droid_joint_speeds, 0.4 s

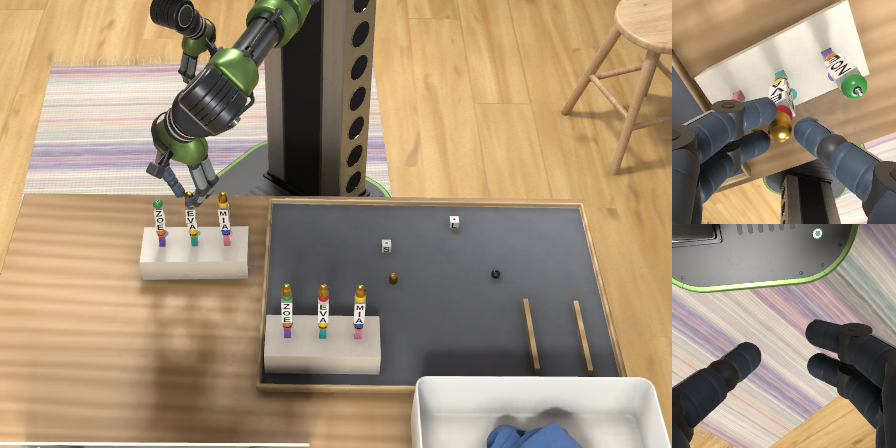R joints -21 -12 37 14 -63 10, 73 -199 641, 0 -1 -100, 100 0 0, 27, tips 0 -23 145, 12 22 147, -12 22 147. L joints 18 25 67 40 -97 85, 601 318 988, -1 0 -100, 17 -98 0, 12, tips 0 15 145, 12 -13 146, -12 -16 147. Torso joints 819. Base. Camera 1330 1181 2102, -54 -42 -73, -63 78 2

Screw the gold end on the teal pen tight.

[0.00, 0.00, 0.00, 0.00, 0.00, 0.00, 0.78, 0.000, 0.000, 0.000, 0.000, 0.000, 0.000, 0.000, 0.000, 0.000, -0.08, -0.32, 0.47, -0.41, 0.97, 1.57, 0.89, 0.000, 0.003, 0.000, 0.000, 0.000, 0.000, 0.000, 0.003, 0.000, 0.000, 0.000, 0.000, 0.000]
